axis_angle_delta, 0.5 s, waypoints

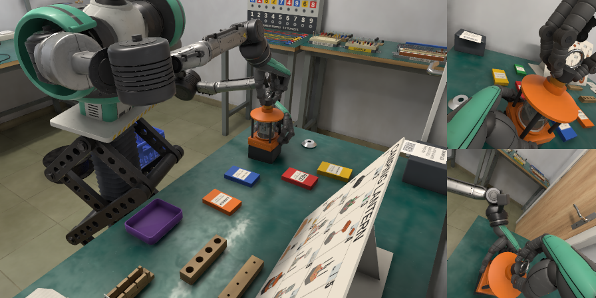R 441 86 183, -1 -1 -100, 50 87 -1, 19, tips 16 31 124, 23 65 125, 5 64 124, -10 40 60, -21 40 54. L 446 103 60, -23 -81 -53, -96 28 0, 71, tips 15 -5 125, 23 -90 127, 6 -90 125, -10 -43 56, -22 -42 51. Base. Camera 615 -797 561, -28 81 -52, 95 32 -1

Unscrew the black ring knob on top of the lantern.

right position: 0.2 0.0 0.1; rotation: 0.01 0.00 1.00 56.2; gripper: 0.4; thumb: 0.0 2.4 -0.9; index: -0.2 -1.4 -0.5; middle: 0.0 -1.1 -0.5; ring: 0.0 0.2 -0.4; little: 0.0 0.1 -0.3
left position: 0.0 0.0 0.0; rotation: -0.85 -0.43 -0.30 0.1; gripper: 5.6; thumb: 0.0 -2.5 -0.2; index: -0.1 1.2 0.0; middle: 0.0 1.2 -0.1; ring: 0.0 0.1 0.0; little: 0.1 0.1 0.1
base: 0.0 0.0 0.0
